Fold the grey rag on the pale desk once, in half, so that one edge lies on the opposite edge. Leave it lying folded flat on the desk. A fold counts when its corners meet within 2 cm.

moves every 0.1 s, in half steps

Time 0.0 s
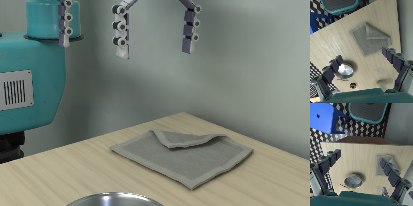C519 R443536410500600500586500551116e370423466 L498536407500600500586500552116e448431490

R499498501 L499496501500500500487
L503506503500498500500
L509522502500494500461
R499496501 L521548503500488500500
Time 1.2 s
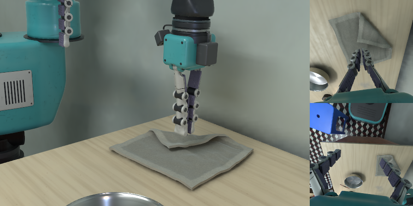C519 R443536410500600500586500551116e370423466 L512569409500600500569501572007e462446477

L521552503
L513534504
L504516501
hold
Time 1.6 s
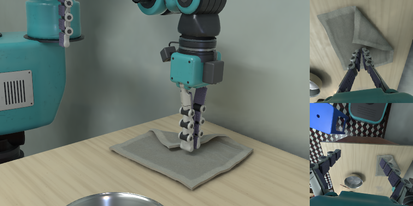C519 R443536410500600500586500551116e370423466 L515575409500600500568501573007e466450474

hold
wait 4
L497492500
hold
hold
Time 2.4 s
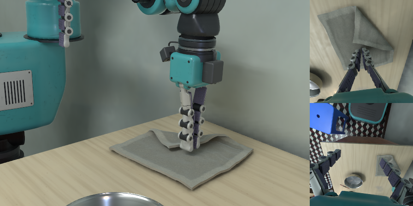C519 R443536410500600500586500551116e370423466 L515575409500600500568500573007e466450474

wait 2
L499498501
L499502499
L498504496
L498506493
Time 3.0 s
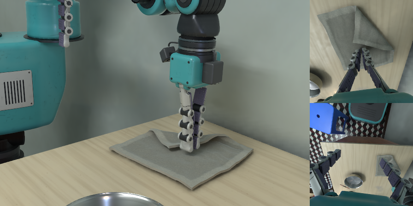C519 R443536410500600500586500551116e370423466 L515575409500600500568500573007e466451474

L498506493
L498506493
L498506496
L500508497
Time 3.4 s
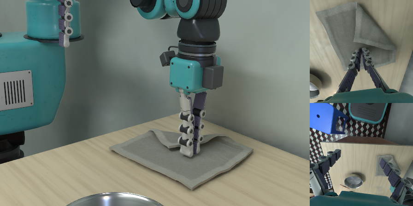C519 R443536410500600500586500551116e370423466 L515577407500600500568500573007e466452472

L500510500
L499512501
L499510501
L499496501
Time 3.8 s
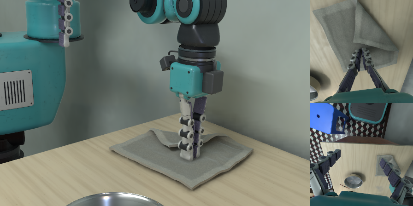C519 R443536410500600500586500551116e370423466 L515579407500600500568500573007e467453472

hold
hold
hold
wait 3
L497494500
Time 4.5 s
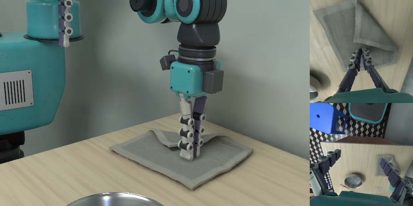C519 R443536410500600500586500551116e370423466 L515579407500600500568501573007e467453472

L497490503
L496490513
L496492529
L495494547
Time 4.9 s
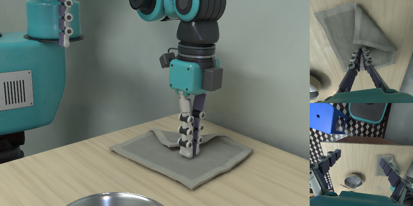C519 R443536410500600500586500551116e370423466 L515578409500600500568500573007e467452473

L493494558
L493494567
L493494570
L493494572
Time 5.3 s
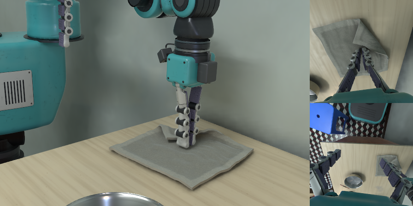C519 R443536410500600500586500551116e370423466 L514577419500600499568501573007e466447478

L492494574
L493492575
L492488574
L493482567
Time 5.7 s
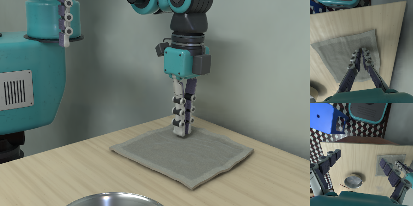C519 R443536410500600500586500551116e370423466 L513577432500600499568501573007e466443483

L493474558
L495466547
L496460537
L495468523
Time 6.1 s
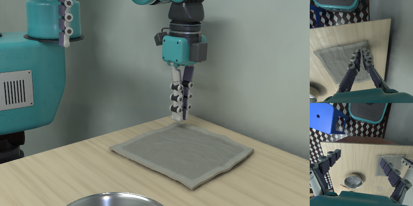C519 R443536410500600500586500551116e370423466 L512572441500600499568501573007e464438489

hold
hold
hold
L494494483501500499503
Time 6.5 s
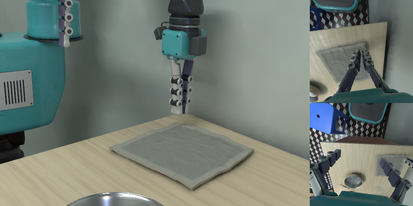C519 R443536410500600500586500551116e370423466 L512570442500600500568501573007e463436491

L486490465501500499510
L476484435
L468480414500500500517
L463478395
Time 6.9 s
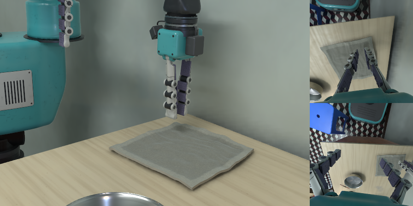C519 R443536410500600500586500551116e370423466 L509568433500600500568500573024e461437487

L460478387500500500509
L458478383
L457480384500500500505
L461490394
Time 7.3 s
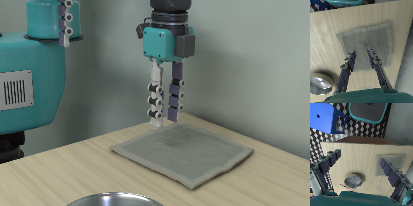C519 R443536410500600500586500551116e370423466 L502565413500600501568499573038e457440480

L466504407
L474528425
L479544443
L486550460
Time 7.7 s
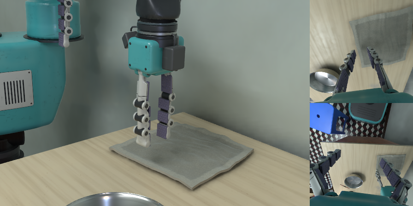C519 R443536410500600500586500551116e370423466 L497569399500600501568499573038e456447472

L490542475
L494526486
hold
hold
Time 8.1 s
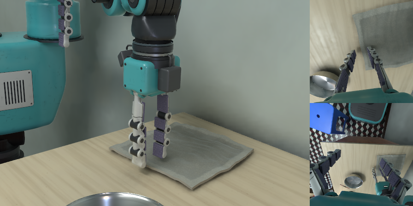C519 R443536410500600500586500551116e370423466 L496575396500600501568499573038e457451467

hold
hold
L499500504
L499504504499498499500
L499506504
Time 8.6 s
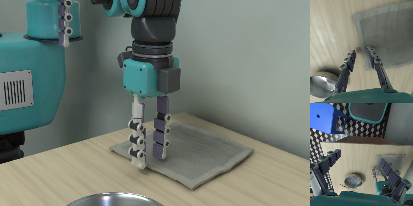C519 R443536410500600500586500551116e370423466 L496576396500600500568500574038e457451467

L499508504497500500500
L497508503
L497510503
L499510501500500500500
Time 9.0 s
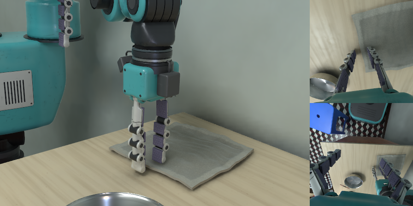C519 R443536410500600500586500551116e370423466 L496577396500600499568500573038e458452467

L499512501
L499512501
L499496501
hold
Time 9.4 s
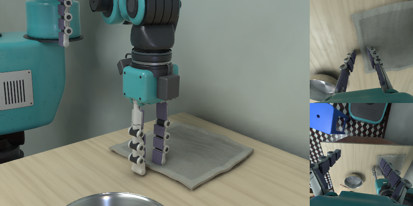C519 R443536410500600500586500551116e370423466 L496579396501600500568500573038e458453467

hold
hold
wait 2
L500500500
L499502501500500500491
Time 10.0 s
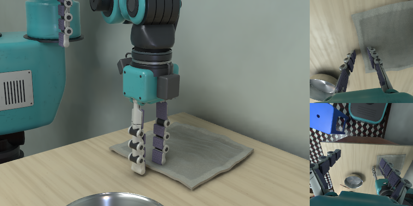C519 R443536410500600500586500551116e370423466 L496578396500600500568500573038e458453467

L502502504
L505502507500500500481
L506502508
L506502508499500501485
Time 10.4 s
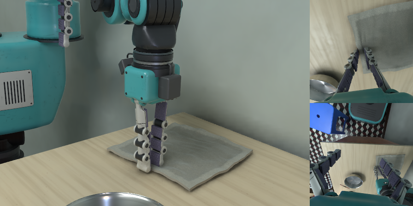C519 R443536410500600500586500551116e370423466 L497579397500600500568500573019e458453467

L507500510
L507500510500500500495
L509500511500500500495
L507500510
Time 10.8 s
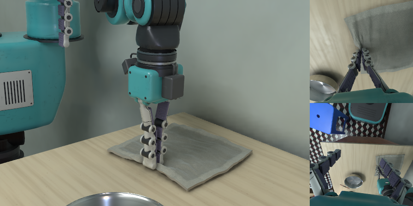C519 R443536410500600500586500551116e370423466 L498579398500600500568500573004e459452467

hold
hold
L500500503500500500490
hold
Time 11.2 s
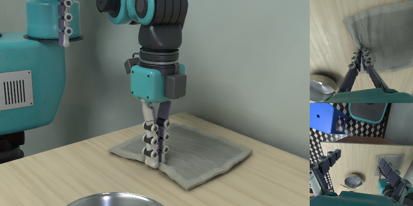C519 R443536410500600500586500551116e370423466 L499579399500600500568500573004e460452468

hold
L505482507
L509462514
L524440530
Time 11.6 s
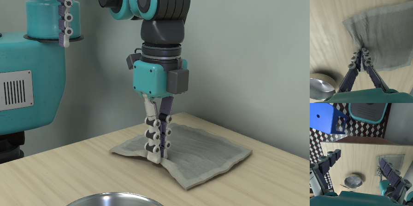C519 R443536410500600500586500551116e370423466 L500577400500600500568500573004e459451469

L539430546
L558436567500500497500
L573454580
L580482587
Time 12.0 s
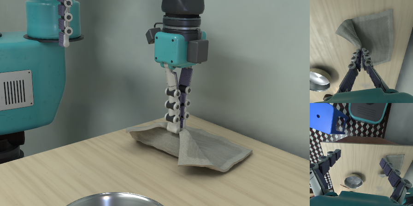C519 R443536410500600500586500551116e370423466 L508567409500600500568500573004e460444478

L579506586
L567526575
L554538560
L534542542
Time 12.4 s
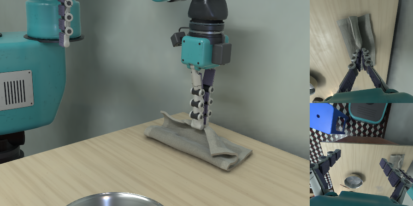C519 R443536410500600500586500551116e370423466 L522571423501600499568500573004e467444482

L521538525
L506524511
L502510504
hold
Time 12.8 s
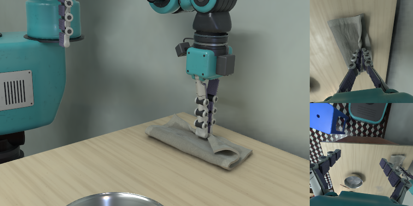C519 R443536410500600500586500551116e370423466 L523576426501600500568500573004e470447481

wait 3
L497496500500500500536
L497494500
hold
L497490500500500500533
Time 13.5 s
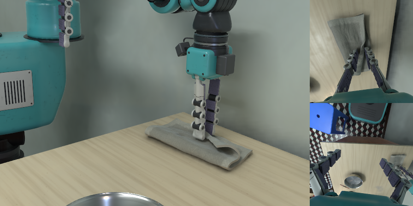C519 R443536410500600500586500551116e370423466 L523575426501600500568500573034e470447481

L497474500
L497454503500500500510
L488426510
L477408522500500500511
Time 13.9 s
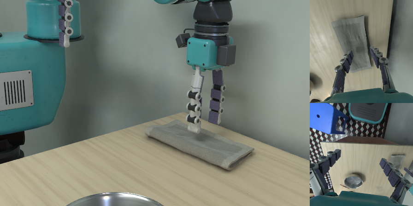C519 R443536410500600500586500551116e370423466 L523569426501600500568500573056e467444484

L463400537
L455404546500500500505
L459422541
L467444533
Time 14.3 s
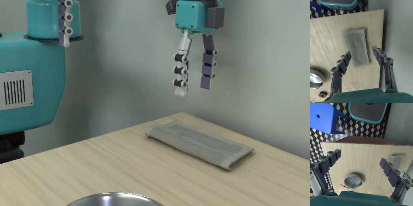C519 R443536410500600500586500551116e370423466 L518555432501600500568500573070e458433494

L481468518
hold
hold
hold
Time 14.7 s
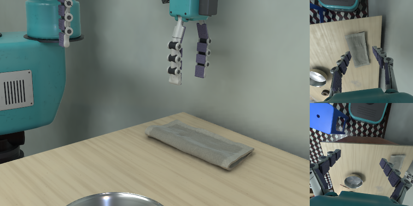C519 R443536410500600500586500551116e370423466 L515550435500600500568500573070e455430497

hold
hold
hold
hold
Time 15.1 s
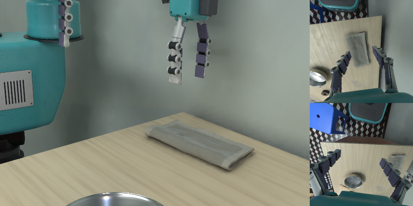C519 R443536410500600500586500551116e370423466 L515550435500600500568500573070e455430497

hold
hold
hold
hold
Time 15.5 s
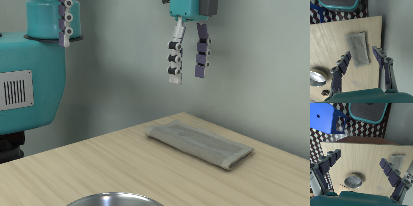C519 R443536410500600500586500551116e370423466 L515550435500600500568500573070e455430497

done
